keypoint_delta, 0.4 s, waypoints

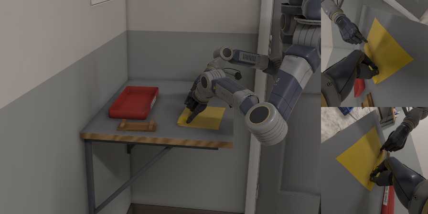R 150 545 1623, -49 86 11, -22 0 -98, 0, tips 15 40 125, 21 50 126, 6 45 63, -10 43 56, -22 41 51. L 111 551 1453, -49 86 11, -22 0 -98, 0, tips 14 -39 126, 16 -52 126, 6 -45 63, -10 -43 56, -22 -42 51. Base. Camera 1417, 0 33 95, 100 0 0

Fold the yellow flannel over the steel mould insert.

R500492506505503501504503501t500496499i496505500m500500506r500498506l501499503 L497492494503503494505503503t501503499i500495500m500501507r500501504l501502506 B500500500
